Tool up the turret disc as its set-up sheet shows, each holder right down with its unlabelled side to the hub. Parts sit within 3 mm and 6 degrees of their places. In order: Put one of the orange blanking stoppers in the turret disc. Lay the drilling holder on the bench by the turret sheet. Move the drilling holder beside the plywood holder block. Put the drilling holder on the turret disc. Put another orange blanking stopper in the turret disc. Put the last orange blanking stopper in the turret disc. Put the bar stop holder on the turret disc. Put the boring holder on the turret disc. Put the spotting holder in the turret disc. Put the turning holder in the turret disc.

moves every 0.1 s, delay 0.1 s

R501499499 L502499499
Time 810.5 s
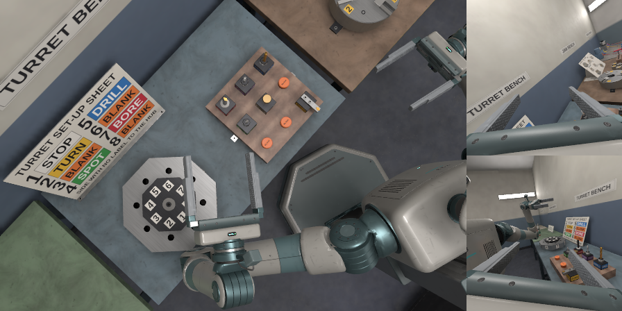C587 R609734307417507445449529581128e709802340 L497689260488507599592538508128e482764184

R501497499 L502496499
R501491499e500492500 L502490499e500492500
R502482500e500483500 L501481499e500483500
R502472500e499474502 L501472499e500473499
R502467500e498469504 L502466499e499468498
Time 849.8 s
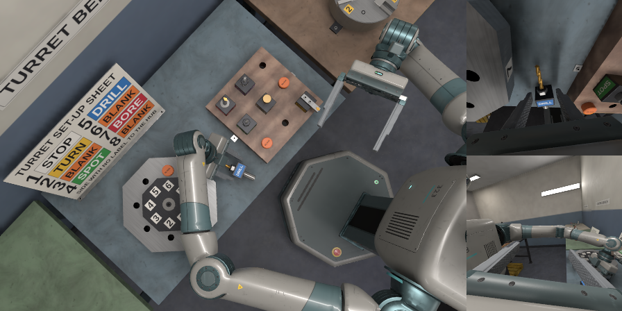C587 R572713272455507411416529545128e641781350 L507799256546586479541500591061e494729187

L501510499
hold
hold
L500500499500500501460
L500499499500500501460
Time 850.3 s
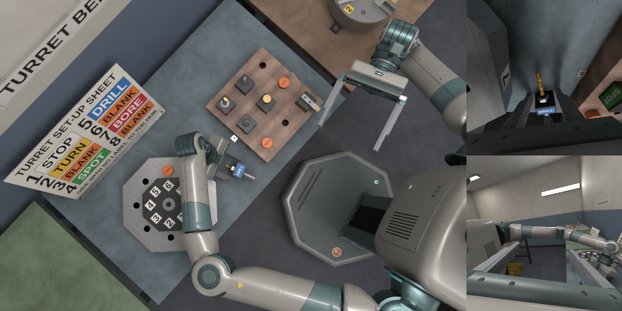C587 R572713272455507411416529545128e641781350 L507803256546586480541500591061e494731187

L500499499500500500460
L500499499500500500490
L500498499500500500490
L500491499500501501490
L500482499
L500466499500500501500e496479499
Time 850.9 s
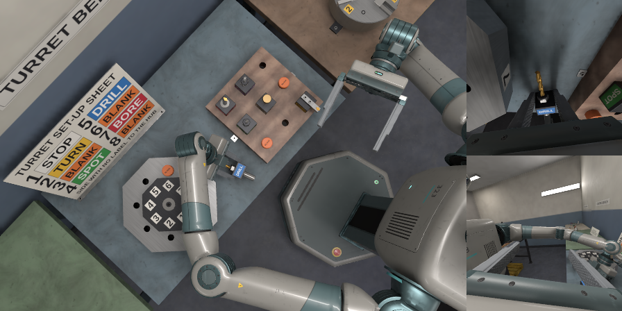C587 R571713272455507411416530545128e641781350 L507803255546587480541500591047e494731187

L499451500501499501500
L495438500502497503500
L490433500503495505500
L483438499503491509500
L477448498504488512500
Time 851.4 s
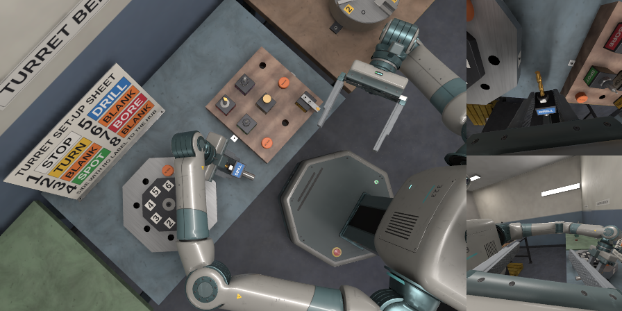C587 R572713272455507411416529545128e641780350 L505783256542589483538500593047e492720184

L473462498505486515500
L470474498505485517500
L468484498505485518500
L467490498504485518500
L467492497503485518500
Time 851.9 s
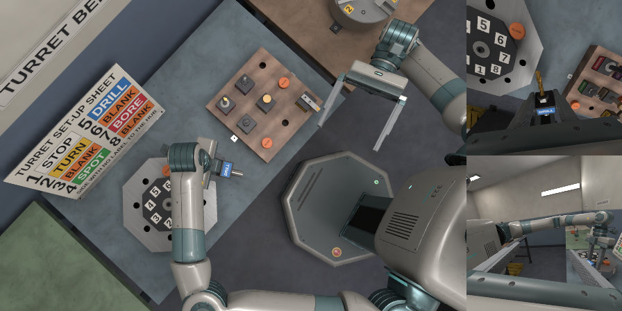C587 R572713272455507411416529545128e641781350 L493771255522597496519500598047e490709175

L467492497502484519500
L468492496501484519500
L468492496501484519500
L468492496500484519500
L468492495499485519500
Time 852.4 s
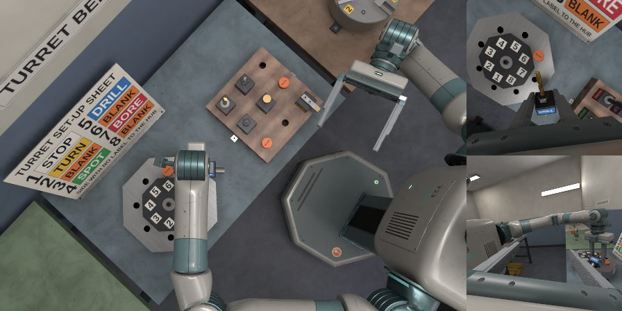C587 R571713272455507411416529545128e641781350 L480770254496600500497500600047e490704169

L467492494498484519500
L468491494497485519500
L468491494496484519500
L469491494496484519500
L468490493495484519500
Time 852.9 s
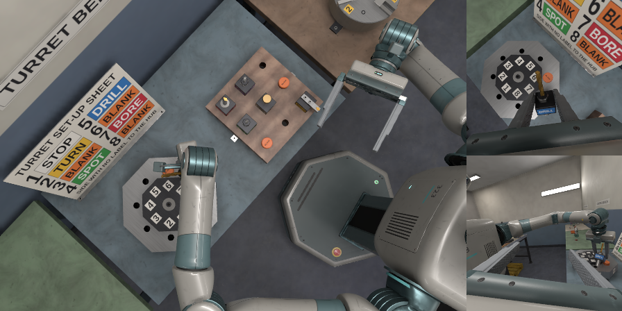C587 R571713272455507411416529545128e641781350 L466768252470595492475500597047e491701171

L469490492494485519500
L469490492493485518500
L470490492492484518500
L470490491491484518500
L471489491490484517500e506497536
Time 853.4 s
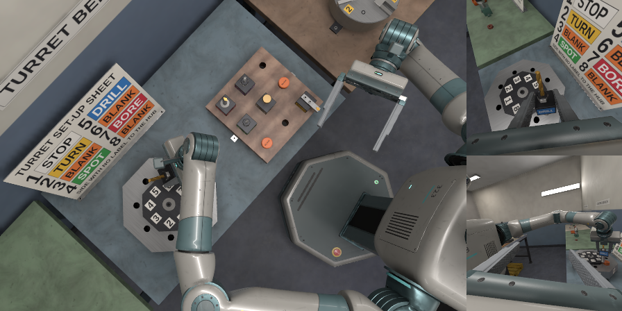C587 R571713272455507411416529545128e641780350 L453765249451583475455500589047e491699180

L471489491490484517500e508491540
L472489491489485517500e510491543
L472490491488485516500e512496545
L473493491488485515500
L476497491489486514500
